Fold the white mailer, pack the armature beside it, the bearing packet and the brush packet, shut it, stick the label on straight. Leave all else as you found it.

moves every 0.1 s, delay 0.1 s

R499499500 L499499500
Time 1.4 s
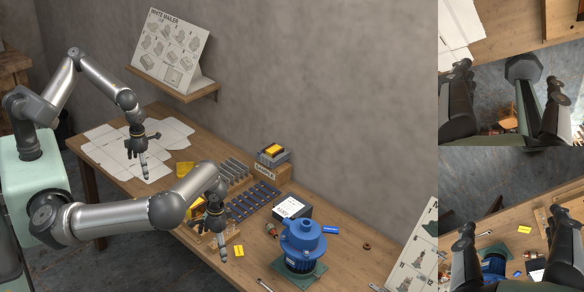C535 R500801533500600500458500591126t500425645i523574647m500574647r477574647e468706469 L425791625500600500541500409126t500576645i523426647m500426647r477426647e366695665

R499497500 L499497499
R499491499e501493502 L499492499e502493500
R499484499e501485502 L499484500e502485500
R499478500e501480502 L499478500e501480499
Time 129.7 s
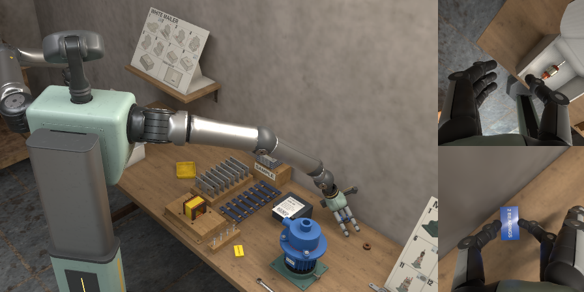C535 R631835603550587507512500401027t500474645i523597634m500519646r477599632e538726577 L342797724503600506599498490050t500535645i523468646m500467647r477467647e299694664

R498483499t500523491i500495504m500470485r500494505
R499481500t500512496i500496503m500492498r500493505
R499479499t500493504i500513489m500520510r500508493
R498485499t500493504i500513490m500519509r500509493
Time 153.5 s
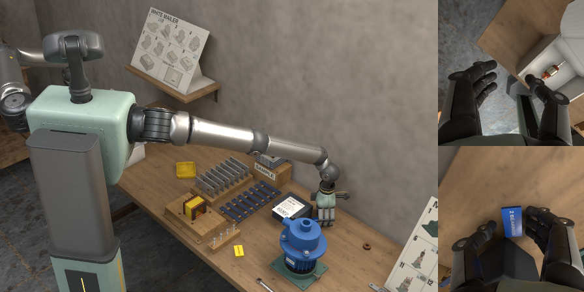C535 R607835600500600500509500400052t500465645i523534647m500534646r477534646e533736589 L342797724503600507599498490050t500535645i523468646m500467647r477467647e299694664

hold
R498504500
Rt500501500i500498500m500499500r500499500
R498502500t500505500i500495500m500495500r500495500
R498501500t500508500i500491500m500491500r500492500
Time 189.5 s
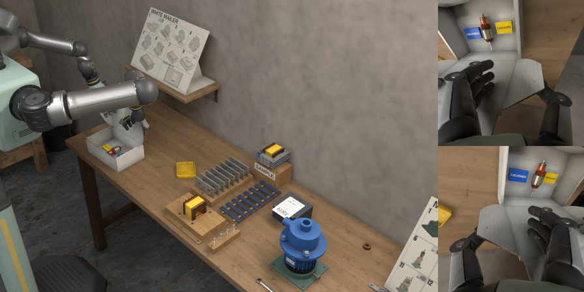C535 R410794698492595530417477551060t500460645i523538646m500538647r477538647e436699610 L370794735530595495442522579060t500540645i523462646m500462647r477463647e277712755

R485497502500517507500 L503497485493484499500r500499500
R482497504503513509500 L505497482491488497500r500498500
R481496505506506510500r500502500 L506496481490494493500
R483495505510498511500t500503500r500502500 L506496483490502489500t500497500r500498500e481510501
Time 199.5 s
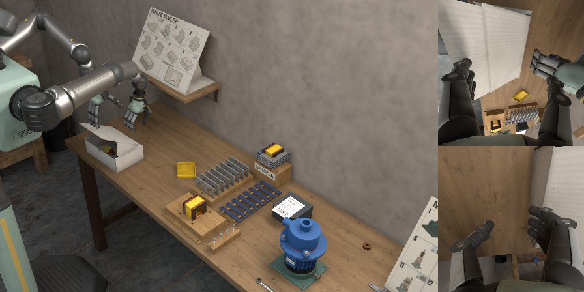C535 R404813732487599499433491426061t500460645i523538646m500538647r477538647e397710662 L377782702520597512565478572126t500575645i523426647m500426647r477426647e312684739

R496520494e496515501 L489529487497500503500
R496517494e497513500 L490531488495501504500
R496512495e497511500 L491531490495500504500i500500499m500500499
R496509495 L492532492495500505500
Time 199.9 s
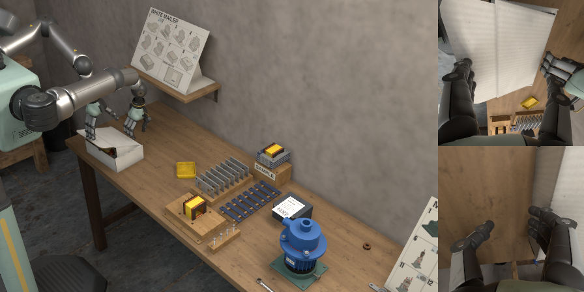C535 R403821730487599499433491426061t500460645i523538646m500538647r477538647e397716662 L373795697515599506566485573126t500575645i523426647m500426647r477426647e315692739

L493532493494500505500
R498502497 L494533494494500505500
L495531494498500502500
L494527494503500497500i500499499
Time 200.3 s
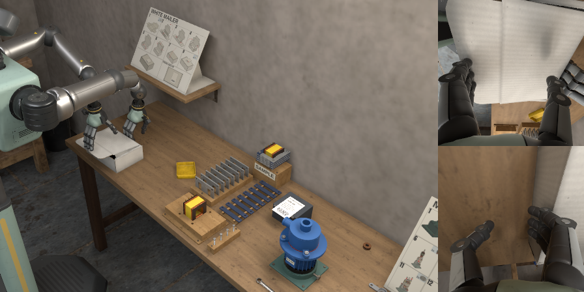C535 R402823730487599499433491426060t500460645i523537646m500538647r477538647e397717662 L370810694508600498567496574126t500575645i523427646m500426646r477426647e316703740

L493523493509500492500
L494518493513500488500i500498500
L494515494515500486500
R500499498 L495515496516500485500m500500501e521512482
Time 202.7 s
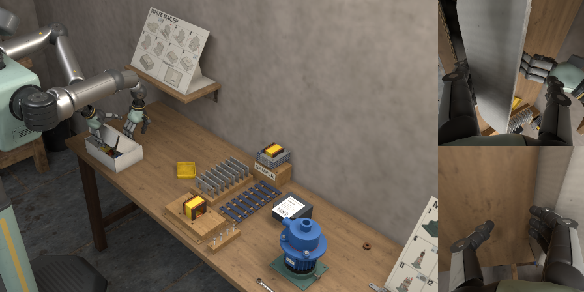C535 R403823729487599499433491426062t500460645i523540647m500540647r477540646e397718662 L379803704542583537555445562126t500576645i523428648m500427648r477427648e327697731

Ri500501500 L499499498t500498500i500499499m500500499r500500499
L494497493t500495500i500498499m500499499
Ri500500499m500501500r500499500 L489495487501499499500t500492500r500499500e508497491
Rm500500499 L485493483t500490500m500499500e514489482
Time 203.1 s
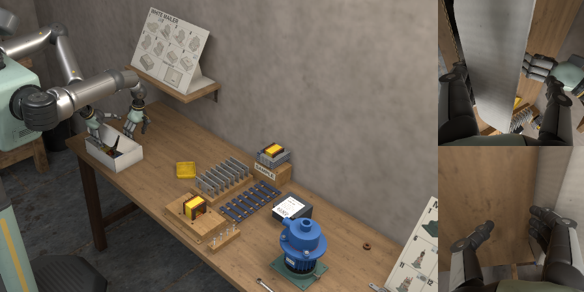C535 R403823729487599499433491426062t500460645i523540647m500540647r477540647e397718662 L377802702542583537555444563126t500572645i523427647m500427647r477426647e327697730

Ri500499499r500499499 L483491481501500499500t500489500e517481475
Rm500500499r500499499 L483489481t500491500r500501500e516478473
L484487482501500500500t500493500e514477472
L485486484t500495499e510475474
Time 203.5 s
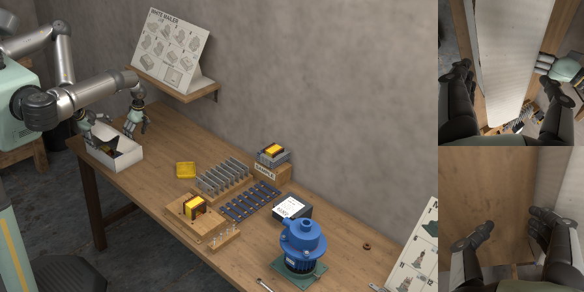C535 R402823729487599499433491426061t500460645i523538646m500538646r477538646e397718662 L370799694543582538554443562117t500561645i523426646m500426647r477426647e335690720

L486484486499500501500t500496499e503473480
Rm500501500 L492481491496499504500t500496500e489474502
L498478498493500507500t500497500e473477525
Ri500500501 L503476504491500508500t500497500
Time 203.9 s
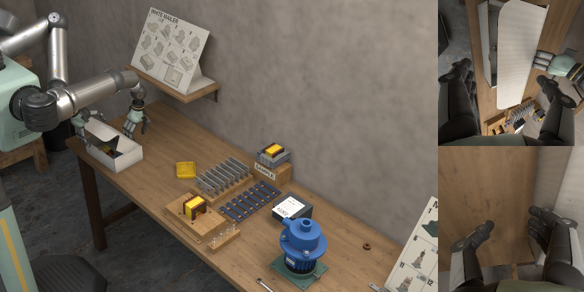C535 R403823729487599499433491426061t500460645i523538646m500538646r477538646e397718662 L366791689540585535556447564112t500556645i523426646m500426647r477426647e336678712

Rm500500501 L506476507490500509500
L511480510489501509500t500498500e463498538
Ri500499500 L514485513490501508500e468505534
Rm500499500 L514489514491500507500
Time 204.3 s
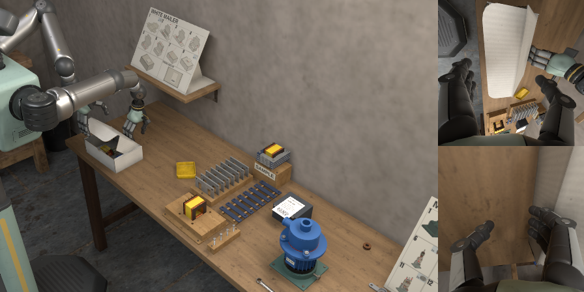C535 R402823729487599499433491426061t500460645i523539647m500539647r477538646e397718662 L369782693528593522562465570110t500554645i523426646m500426647r477426647e320672727

L513491512492500506500t500499500
L507495507496501504500t500499500
Lt500507501i500503501m500502501r500502501
L499500499500500500500t500496502i500508503m500508503r500508503
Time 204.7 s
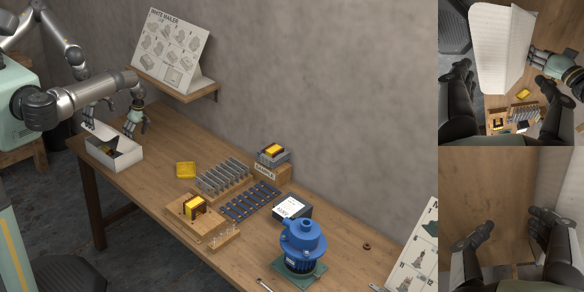C535 R402823730487599499433491426060t500460645i523538647m500538647r477538646e397718662 L374779698521597513565476572110t500553645i523426646m500426647r477426647e313673734

Lt500507500i500504500m500503500r500503500
Lt500501499i500505499m500505499r500505499
L500499499t500500499i500506499m500505498r500505498
Li500508499m500508499r500508499
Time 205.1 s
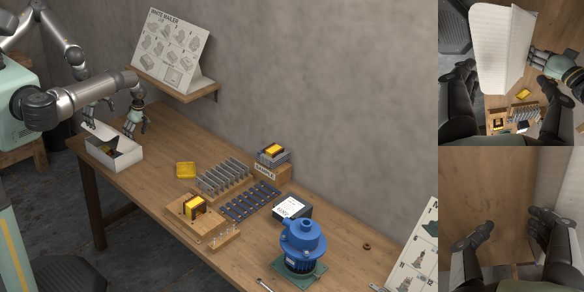C535 R402823729487599499433491426060t500460645i523538647m500538647r477538646e397718662 L373780698521597513565476572107t500557645i523433647m500432648r477432647e313673734

Lt500497500i500510500m500510500r500510500
Lt500497500i500511500m500511500r500511500
Li500511500m500511500r500511500
Lt500497500i500511500m500511500r500511500
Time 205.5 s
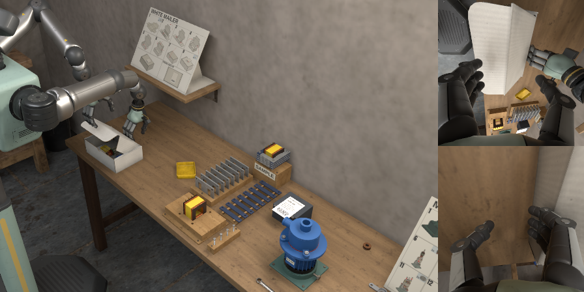C535 R402823729487599499433491426060t500460645i523538647m500538647r477538646e397718662 L374779698521597513565476572094t500554645i523443647m500442647r477442647e313673734

Lt500496500i500504500m500504500r500504500
Lt500495500i500504500m500504500r500505500
Lt500499500i500503500
Lt500487500i500510500m500510500r500510500
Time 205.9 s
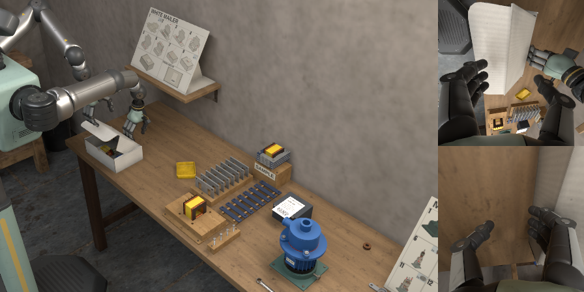C535 R402823729487599499433491426060t500460645i523538647m500538647r477538646e397718662 L374779698521597513565476572082t500550645i523452647m500451647r477452647e313673734

Lt500502500i500501500m500501500r500501500
Lt500499500m500501500
L498507498r500497500
L497518497
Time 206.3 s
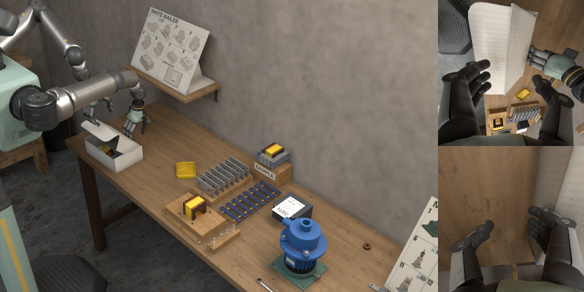C535 R402823729487599499433491426060t500460645i523538647m500538647r477538646e397718662 L374780698522597513565476572076t500548646i523455647m500455647r477455647e313673734

L496525495
L495526494501501499500
L493527493
L492527492501500499500
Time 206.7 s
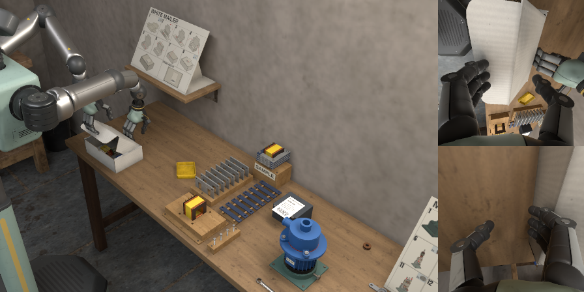C535 R402823729487599499433491426060t500460645i523538647m500538647r477538646e397718662 L372791696522597513565475572076t500548646i523454647m500455647r477454647e316680734

L492527492502500499500e513518496
L493527492e513517495
L496524496501500499500
L500519500i500501500
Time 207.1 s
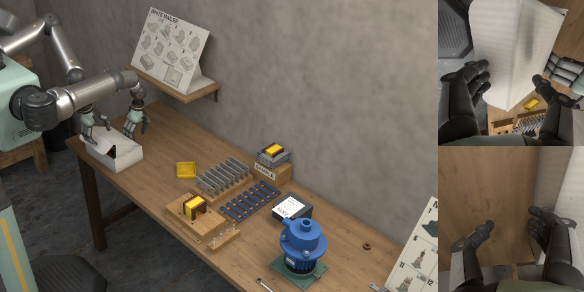C535 R402823729487599499433491426060t500460645i523538647m500538647r477538646e397718662 L369803693523596515565474571076t500548646i523454647m500455647r477454647e322688733

L505511505500500500500
L509500509499500501500
L511493512497500503500
L512489513495500504500
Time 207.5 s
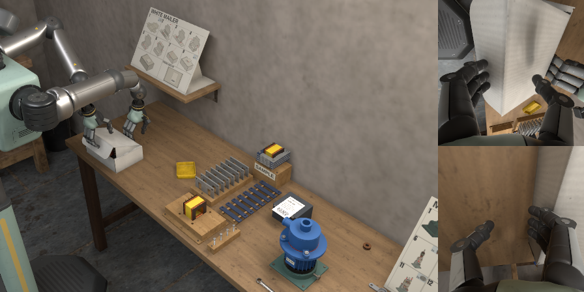C535 R402823729487599499433491426060t500460645i523538647m500538647r477538646e397718662 L372806696521597514565475572078t500548646i523452647m500453647r477453647e323692733

L511492512493500505500i500503500
Rr500501501 L510497510493500506500i500504500r500502500
Ri500501500m500501500 L507500506495500505500t500500499m500503499
Rm500502500r500502501 L504500503i500505500m500504499r500503500
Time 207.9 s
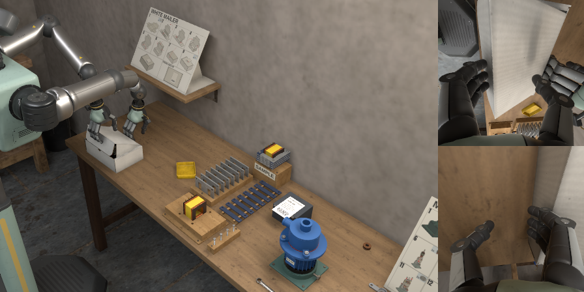C535 R403823729487599499433491426059t500460645i523537647m500537647r477537647e397718662 L375804700513599504567488573079t500548646i523452647m500452647r477452647e319691736

Lr500504500
Rr500502500 L501499501500500499500i500506500m500505500
Ri500502500 Lr500504500
Li500506500m500505500r500505500
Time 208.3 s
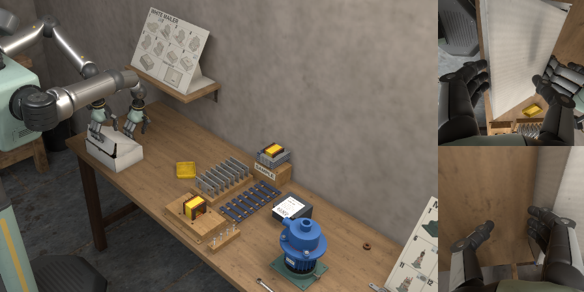C535 R403823729487599499433491426059t500460645i523537647m500537647r477537647e397718662 L376804700512599502567490573078t500548645i523452646m500452646r477452646e318692737

Ri500503499m500503499 Li500506500
Rr500503499 Li500506500m500505500
hold
Rm500504500
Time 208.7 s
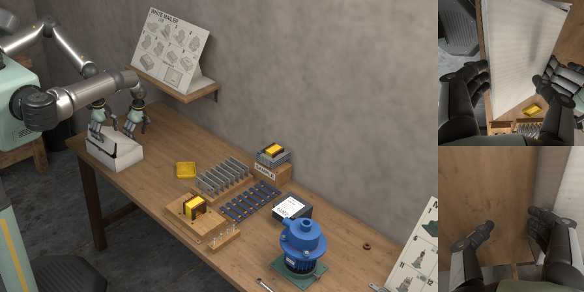C535 R403823730487599499433491426059t500460645i523537646m500537646r477537647e397718662 L376804700512599502567490573077t500548645i523453646m500453646r477453646e318692737

Rr500503500 Lm500505500r500504500
Li500506501m500505501
Rm500504500 L500503500r500504500
Ri500503501 L499508499
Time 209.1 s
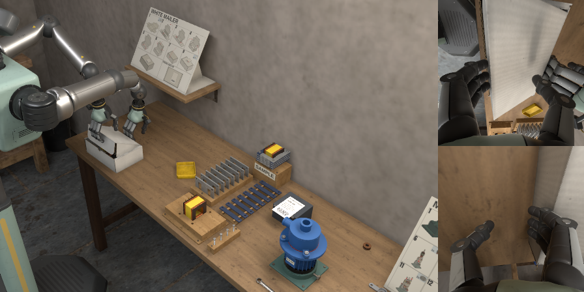C535 R403823730487599499433491426060t500460645i523537646m500537646r477538646e397718662 L376805700512599502567490573076t500548645i523454646m500454646r477454646e318692737

L498512497502500499500
Ri500504501m500504501 L496514496503500498500
L495513494i500504500e505506497
Rr500503501 L494512493499500501500r500503501
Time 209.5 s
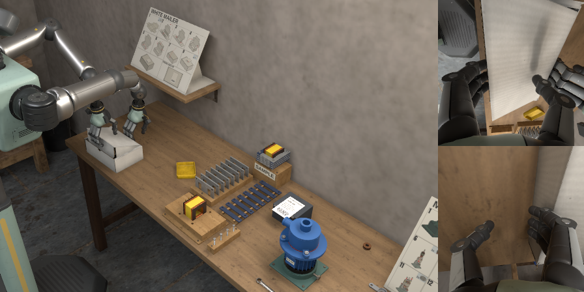C535 R403823730487599499433491426060t500460645i523539647m500538647r477538646e396718662 L374810699513599504567488573075t500548645i523456647m500455647r477455646e320695736

Ri500502500 L494509493496500504500i500503500
L494507493493500506500i500502500m500501500
Rr500501500 L495505494491501507500i500500499m500499500r500499500
Ri500499500m500500499r500499500 L497505496491501508500t500497501i500497500m500497500r500497500
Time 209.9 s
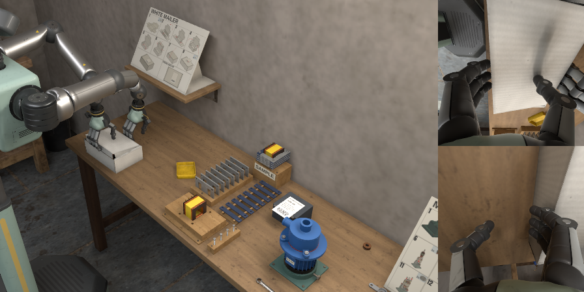C535 R402823729487599499433491426063t500460645i523540647m500540647r477540647e397718662 L372814696507600497568498574075t500550644i523458647m500457647r477457647e320698736

Ri500498500m500499500r500498500 L498503498493500507500i500496500
L499502498t500496501
Rm500499500 Lt500496501
hold
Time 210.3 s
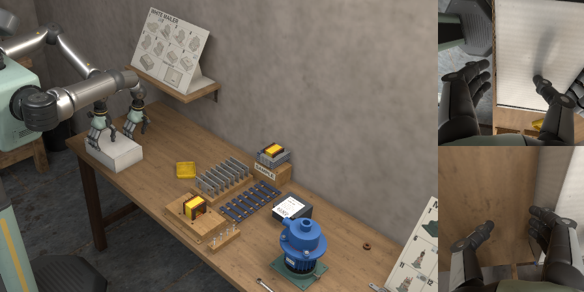C535 R402823729487599499433491426062t500460645i523539647m500539647r477539647e397718662 L372815696500599489568508573077t500549645i523455647m500455647r477455647e320700737

Lt500496500
R501495499m500499500 L498495499t500495500
R502489501 L497486500
R503483501 L492478506501500499500t500499500
R504480501501500499500 L483475515502500497500t500502500
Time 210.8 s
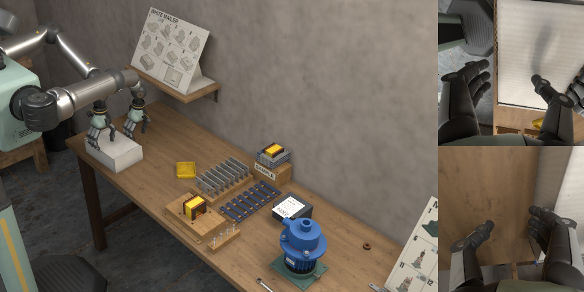C535 R403821730487599499433491426061t500460645i523539647m500538647r477539647e397716662 L371812696499599489568509573073t500546645i523455647m500455647r477455647e319698737

R507479495502500499500 L474475524502500496500
R510479488504500498500 L467478532502500495500e454479522
R513480481505500497500 L463480535503500494500
R516479476506501496500 L463481535504500494500
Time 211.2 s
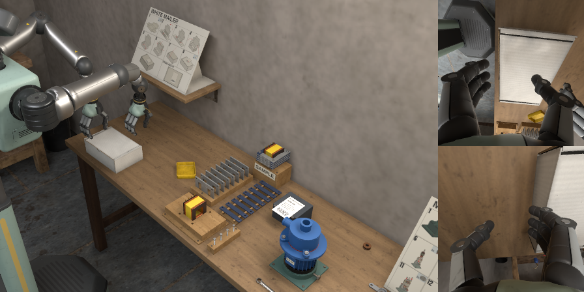C535 R406813729489599503433495426061t500460645i523539647m500538647r477539647e404709657 L361802706505600492568502573074t500547645i523455647m500455647r477455647e304689745

R517479474507501496500 L464481534503500494500e437497518
R517479473508501496500 L463481535503499494500e432504515
R514482475507501496500 L466483532503499495500e438503508
R512484479506500497500 L471485528503500496500e449504502
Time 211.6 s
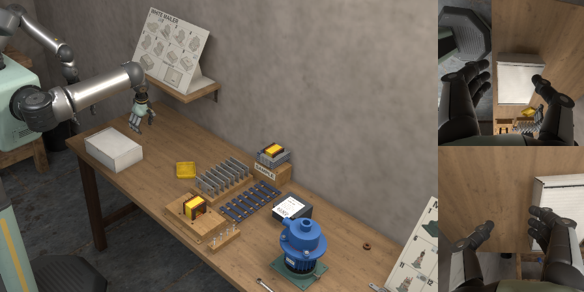C535 R414804718496599514432507427061t500460645i523539647m500538647r477539647e421699641 L345794723515599497567491574075t500547645i523455647m500455647r477455647e275687753

R509489486504500498500 L481490518502500498500e466507501
L493496506
R501500498 L500499500501500500500
L501500499
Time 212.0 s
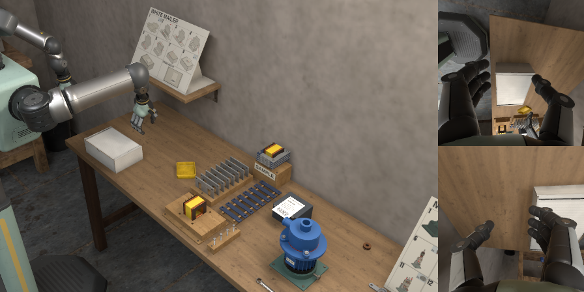C535 R418799713500598520432514428061t500460645i523539647m500538647r477539647e427695631 L336789731520598500567487573075t500547645i523455647m500455647r477455647e258688753

hold
hold
hold
hold
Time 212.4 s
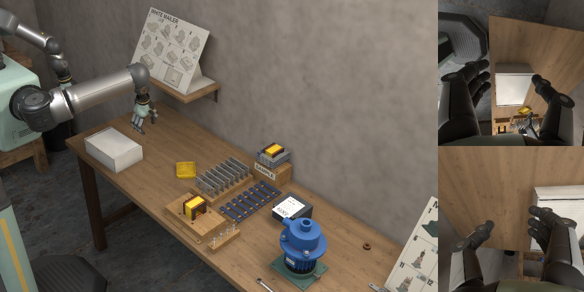C535 R418799713499598520432514428061t500460645i523539647m500538647r477539647e427696631 L337790731520598501567486573075t500547645i523455647m500455647r477455647e258688753

R501499499
hold
R500499499 L500499499
hold
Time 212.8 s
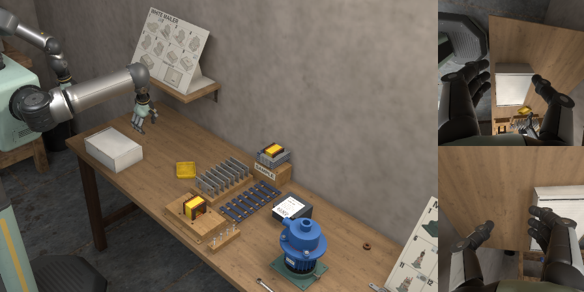C535 R418799713499598520432514428061t500460645i523539647m500538647r477539647e427696631 L337790731520598501567486573075t500547645i523455647m500455647r477455647e259688753

hold
R500495483499507501500 L510497501504498498500
R501492465498514502500 L521496503508495497500
R502489451498519503500 L529495503511493496500
R502487443498522503500 L534494504514492495500
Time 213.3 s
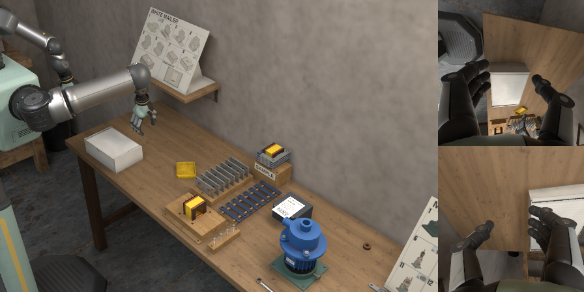C535 R418798706500598518425512435060t500460645i523539647m500538647r477539647e429694626 L341789733522597507564481575075t500547645i523455647m500455647r477455647e263687753

R501486439497524504500 L537494505515491494500
R501486439497524504500e510494452 L537494506515491494500e555491488
R501486440497524504500e507494451 L537494507515492494500
R501487443496523504500 L534494507515492494500
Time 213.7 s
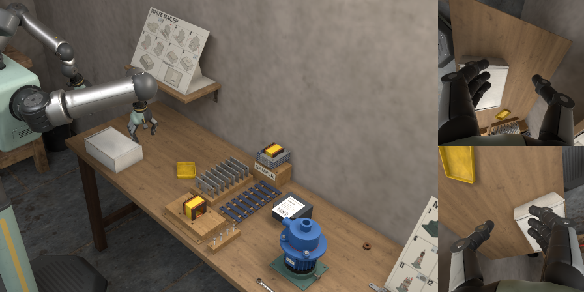C535 R420792680501599515406506465060t500460645i523539647m500538647r477539647e436692603 L357787736527592530551460576075t500547645i523454647m500455647r477455647e285684750

R500489451496520503500 L529496505512493495500
R499491461497516503500 L523496504510494496500
R499494478498509502500 L512497502506497497500
hold
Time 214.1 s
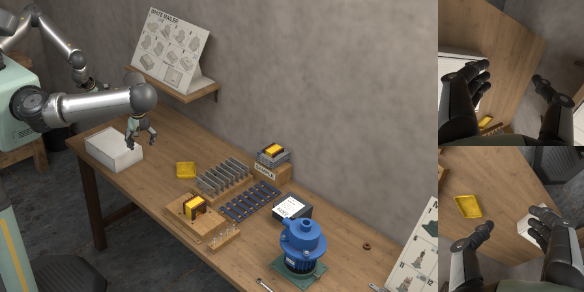C535 R421787659500599511400500495060t500460645i523539647m500538647r477539647e438691584 L371785739529582549540443572075t500547645i523454647m500455647r477455647e304683743

hold
hold
hold
L499499499
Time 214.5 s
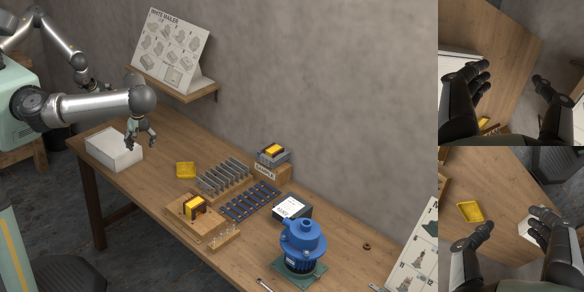C535 R421787657499600510400500497060t500460645i523539647m500538647r477539647e438691582 L371785739529581550539442571075t500547645i523454647m500455647r477455647e306683742

B500498499
B502493497
B504486493
B506479489
